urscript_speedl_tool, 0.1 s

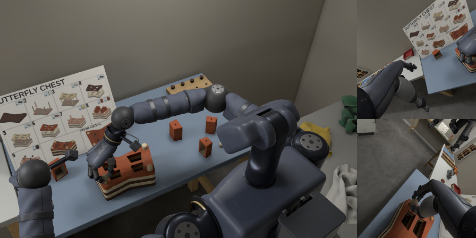R -234 1029 764, 3 100 -1, -81 2 -58, 13, tips 15 32 124, 23 61 126, 6 60 126, -10 43 56, -22 42 51. L -376 895 613, 0 100 0, 66 1 -75, 96, tips 15 13 123, 24 -105 124, 6 -106 126, -10 -40 66, -21 -39 59. Base. Camera 1147, 1 71 71, 100 -1 0

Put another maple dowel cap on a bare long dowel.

speedl(in_tool([-0.004, -0.001, 0.022, 0.00, 0.06, 0.00]), a=5) # right
rq_move(254) # right
set_thumb([0.000, 0.000, 0.000]) # right
set_index([0.000, 0.000, 0.000]) # right
set_middle([0.000, 0.000, 0.000]) # right
set_ring([0.000, 0.000, 0.000]) # right
set_little([0.000, 0.000, 0.000]) # right
speedl(in_tool([0.000, 0.000, 0.000, 0.00, 0.00, 0.00]), a=5) # left
rq_move(0) # left
set_thumb([0.000, 0.000, 0.000]) # left
set_index([0.000, 0.000, 0.000]) # left
set_middle([0.000, 0.000, 0.000]) # left
set_ring([0.000, 0.000, 0.000]) # left
set_little([0.000, 0.000, 0.000]) # left
set_base([0.000, 0.000, 0.00])
